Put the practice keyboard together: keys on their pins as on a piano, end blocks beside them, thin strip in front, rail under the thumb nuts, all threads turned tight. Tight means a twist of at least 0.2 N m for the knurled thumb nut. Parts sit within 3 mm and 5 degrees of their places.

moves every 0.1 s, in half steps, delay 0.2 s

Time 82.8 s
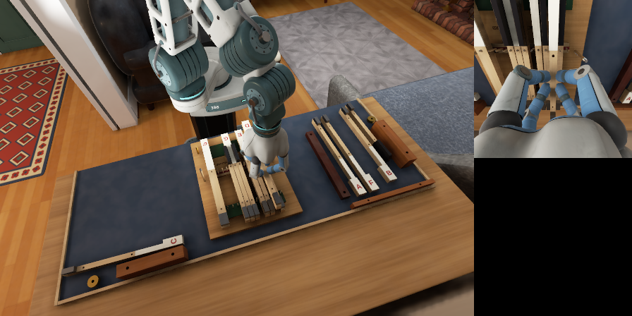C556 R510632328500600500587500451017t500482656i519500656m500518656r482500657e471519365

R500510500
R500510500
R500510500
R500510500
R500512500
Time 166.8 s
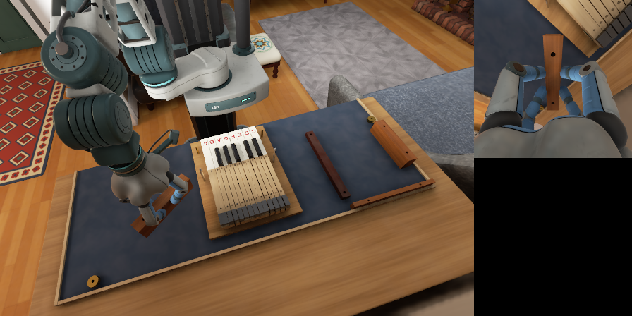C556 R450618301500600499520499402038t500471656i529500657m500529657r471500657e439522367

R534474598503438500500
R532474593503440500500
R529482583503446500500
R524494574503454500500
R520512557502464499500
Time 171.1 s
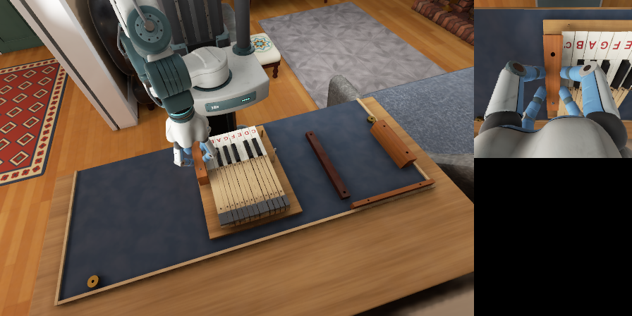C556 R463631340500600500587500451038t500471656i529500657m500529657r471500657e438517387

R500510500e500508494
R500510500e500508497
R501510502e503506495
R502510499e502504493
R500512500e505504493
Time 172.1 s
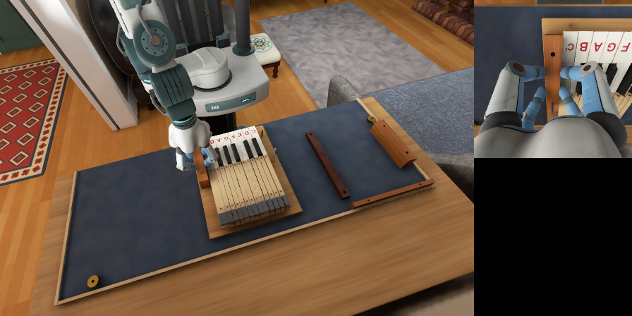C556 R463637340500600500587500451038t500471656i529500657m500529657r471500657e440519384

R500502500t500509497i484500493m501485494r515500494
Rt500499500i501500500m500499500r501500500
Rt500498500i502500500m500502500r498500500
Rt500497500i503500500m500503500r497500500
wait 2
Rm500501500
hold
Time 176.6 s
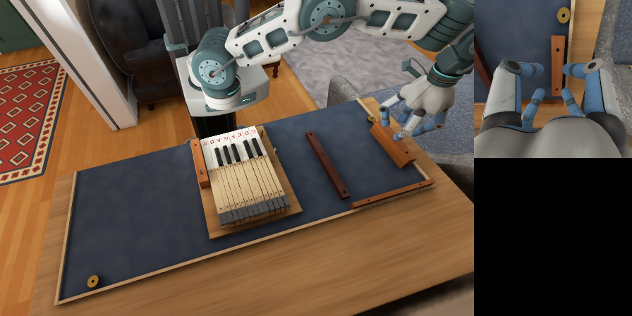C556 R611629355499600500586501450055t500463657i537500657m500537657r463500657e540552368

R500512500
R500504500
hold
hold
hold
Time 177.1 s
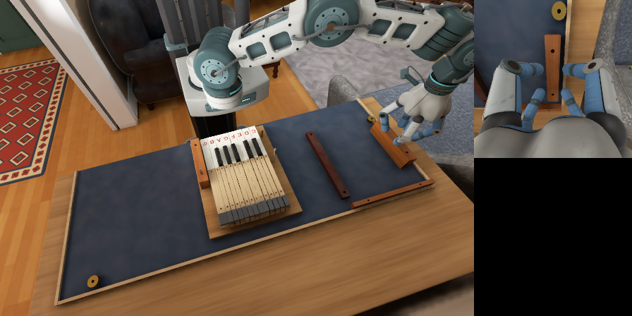C556 R613634355500600500586500450055t500463657i537500657m500537657r463500657e543555368

R500512500
R500524500
R499530498
R499526498t500504500i496500500m500496500r504500500
R500520500
R502512499i496500500m500496500r504500500
R500506500t500504500i496500500m500496500r504500500
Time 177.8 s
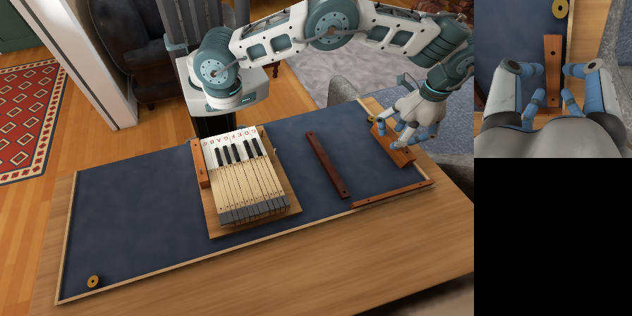C556 R612639355500600500586500450054t500464657i537500657m500537657r463500657e543557368

Ri496500500m500496500r504500500
Rt500504500i496500500m500496500r504500500
Rt500499500i499500500m500499500r501500500
Rt500506498i489500496m500489496r511500496
Rt500514494i478500490m500478490r522500490
Rt500520491i471500485m500471485r530500485
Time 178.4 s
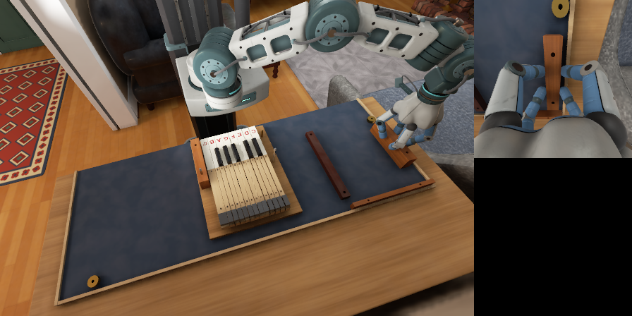C556 R613641355500600500586500450044t500468657i532500658m500532658r468500658e544558368

R500492500t500518492m500473486r528500486
R500478500
R489460499i474500487
R470446499
R439446500
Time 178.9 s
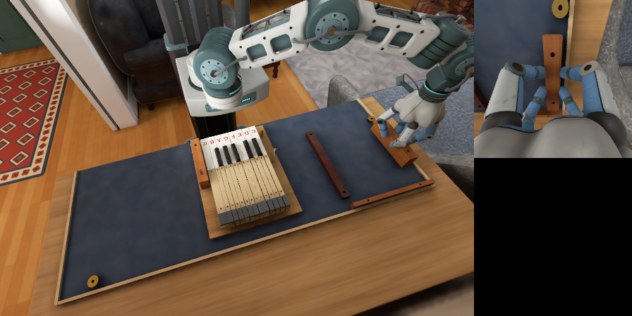C556 R612638355500600500586500450039t500471656i529500656m500529656r471500657e543557368

R406454501
R381462499e388438496
R371464500e382444498
R368464500501498502500
R369464501
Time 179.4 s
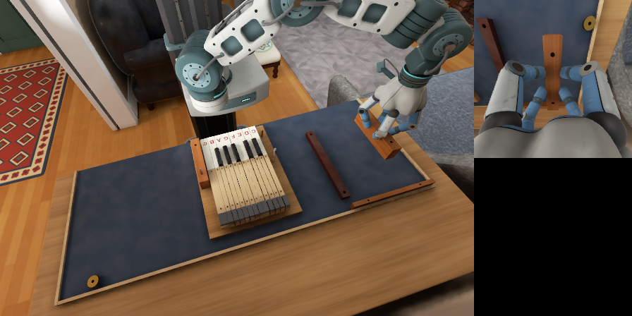C556 R591627355501600499586499450039t500471656i529500656m500529656r471500657e525544367

R368464500
R367464501
R367464501
R368464500
R371464500
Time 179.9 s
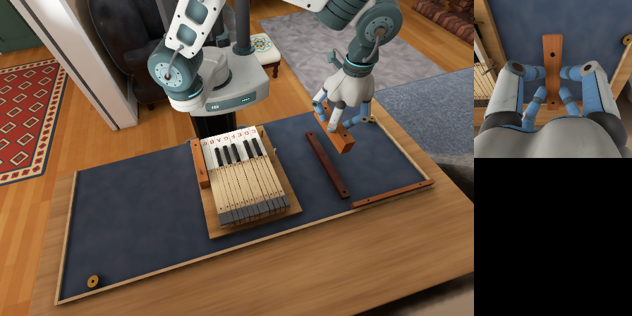C556 R557617355501600499587499450039t500471656i529500656m500529656r471500657e494529370

R375466499
R387474500501498502500
R402486499
R423506500
R448530500
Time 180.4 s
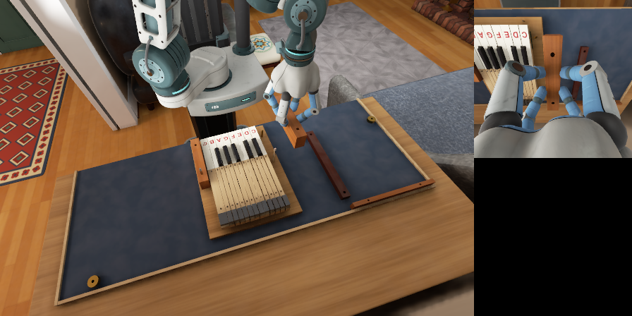C556 R526610355501600500587499451039t500471656i529500656m500529656r471500657e464519377

R470538499
R487532498
R497518500
R500508500
hold
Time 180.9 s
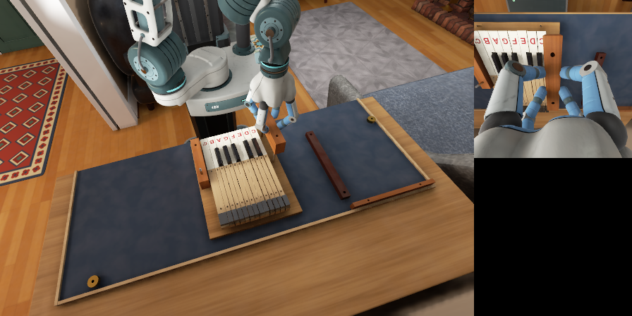C556 R516616355501600500587500451039t500471656i529500656m500529656r471500657e456518380

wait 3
R500500500i474499487m500474487r527499486
R500502503
R500504503i474499487r527499486
R501508502i474499487r527499486
R500510500i474499487r527499486
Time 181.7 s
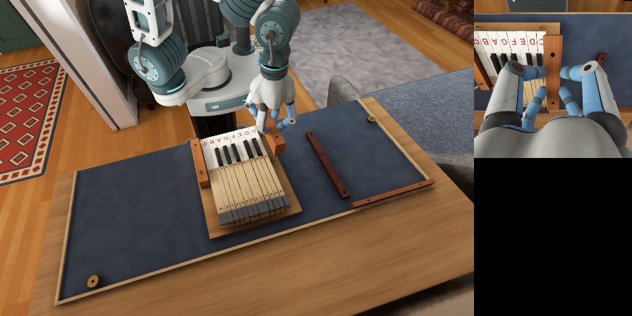C556 R516617355500600500587500451039t500471656i529500656m500529656r471500656e457518379

R500510500i474499487r527499486
R498510501i474499487r527499486
R498512501i474499487r527499486
R499516498501500502500i473498487r527498487
R499518498i473498487r526498487
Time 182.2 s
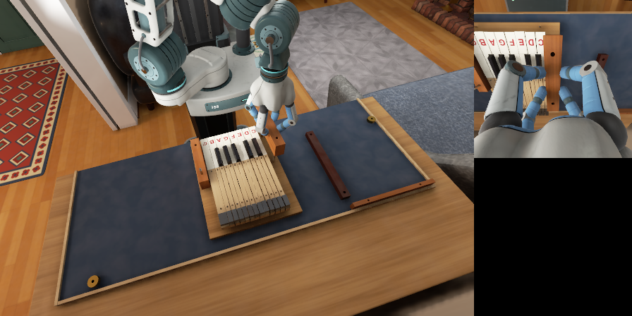C556 R516619355501600500587499451039t500471656i529500656m500529656r472500656e457518379

R502500499500500500500i473498487r526498487
R500496497501500502500i473498486m500475488r526498487
R502496499503500500500i473498487r527498487
R500498500i473498487r527498487
Ri473498486r527498487
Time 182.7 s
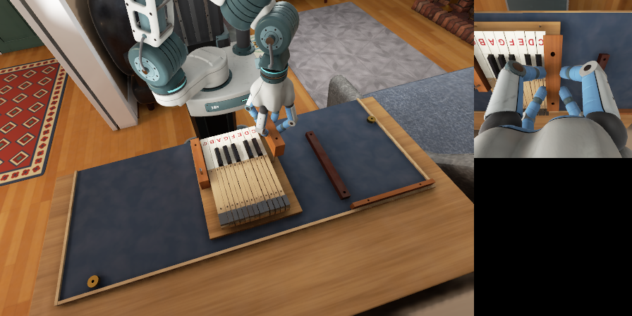C556 R516620355500600499587499451038t500471656i529500657m500529656r472500656e458518379

Ri473498486r527498487
Rt500516493i473498486r527498487
R499498498501500502500i473498486r527498487
R497498500i473498486r527498487
R498500501i473498486r527498487
R498506501i473498486r527498487
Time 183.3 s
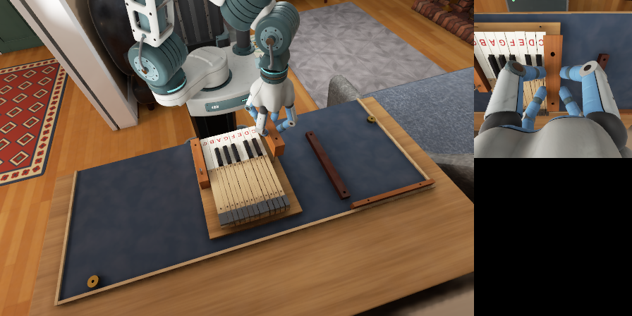C556 R516620355500600500587500451038t500471656i529500656m500529656r471500656e458518379

R500510500i473498486r527498487
R500512500i473498486r527498487
R500510500i473498486r527498487
R500510500i473498486r527498487
R500512500501500502500i473498486r527498487
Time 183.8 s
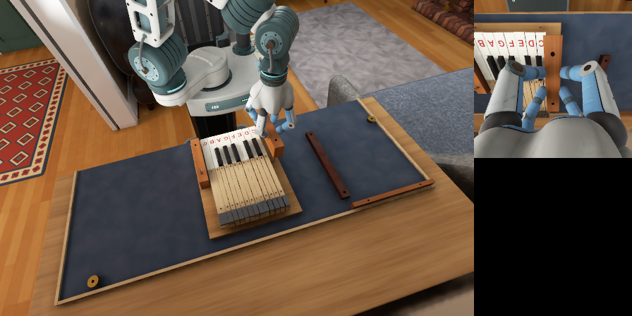C556 R515622355500600500587500451038t500471656i529500656m500529656r472500656e459519378

R500510500i473498486r527498487
R500510500i473498486r527498487
R500512500i473498486r527498487
R500512500i473498486r527498487
R500510500i473498486r527498487
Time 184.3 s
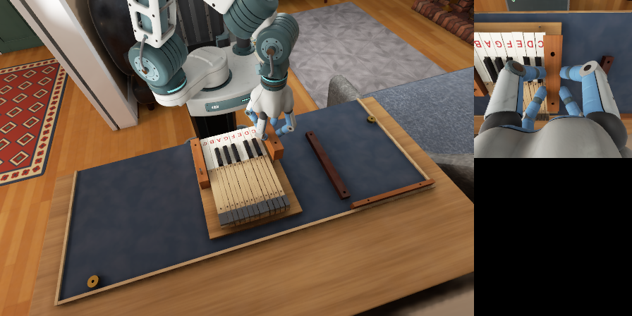C556 R515625355499600500587501451038t500471656i529500656m500529656r471500656e461519378

R498510501i473498486r527498487
R498510501i473498486r527498487
R500512500i473498486r527498487
R500512500i473498486r527498487
R500510500i473498486r527498487
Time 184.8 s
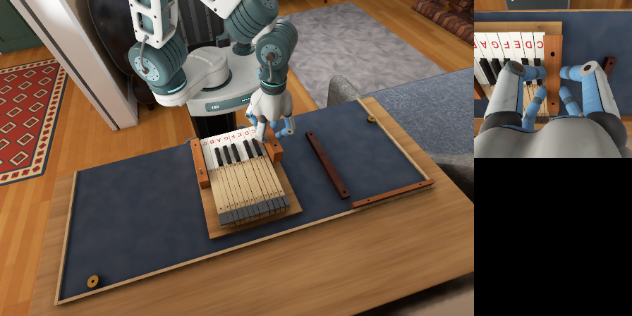C556 R515628355499600500587501451038t500471656i529500656m500529656r471500656e462520377

R498510501i473498486r527498487
R498510501i473498486r527498487
R498512501i473498486r527498487
R498512501i473498486r527498487
R500512503i473498486r527498486
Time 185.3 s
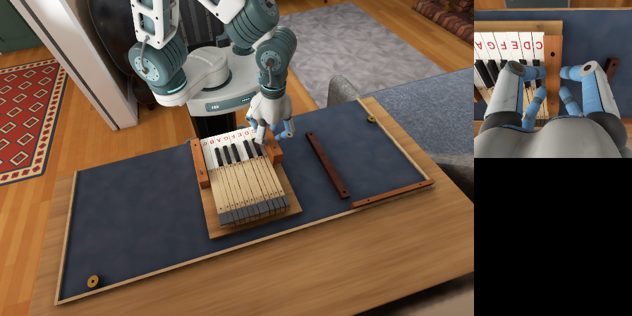C556 R516631355499600500587501451038t500471656i529500656m500529656r471500656e464520376

R500512503i473498486r527498486
R498512501i473498486r527498486
R498508501i473497486r527497487
Ri473497486r527497487
Ri473497486r527497487
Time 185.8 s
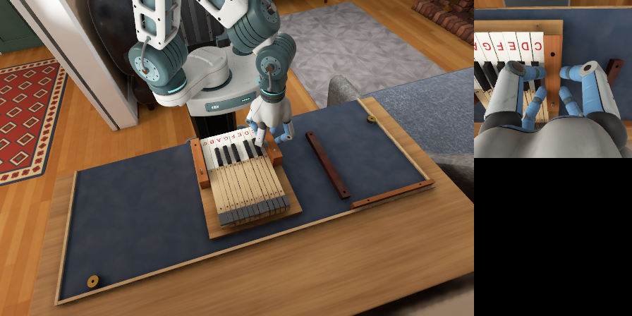C556 R516634355499600500587501451038t500471656i528500656m500529656r471500656e465521376

Ri473497486r527497486
Ri473497486r527497486
R500502503t500510497i483498493m500484494r517498493
Rt500502499i497500499m500497499r503500499
R498504501t500498500i502500500m500502500r498500500
Rt500497500i503500500m500503500r497500500
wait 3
